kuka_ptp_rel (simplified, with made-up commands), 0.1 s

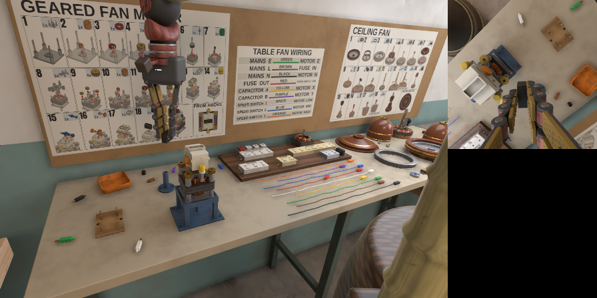R joints -52 21 27 78 0 53 66, 423 511 242, 0 1 -100, 25 97 1, 14. Torso joints 273. Camera -174 368 459, 91 -1 -41, 1 -100 4

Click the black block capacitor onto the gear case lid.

PTP_REL {A1 0.28, A2 -1.84, A3 0.42, A4 1.85, A5 -0.22, A6 -0.31, A7 7.84}
GRIP(0.0)
